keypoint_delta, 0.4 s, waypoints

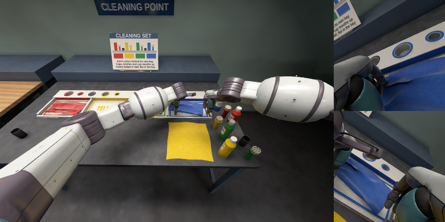R 246 510 515, 0 100 1, 1 -1 100, 24, tips 21 36 153, 30 80 154, 6 80 154. L 46 606 626, 0 100 -1, 29 -1 -96, 58, tips 21 -6 153, 22 -114 154, 9 -54 93. Base. Head 0 46. Camera 633, 0 72 70, 100 0 0

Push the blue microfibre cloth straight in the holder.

R500501500500500497500499506t500499500i500500500m500500500 L500486501499500502501500494t501496500i500507500m500500500 B500500500 E500500
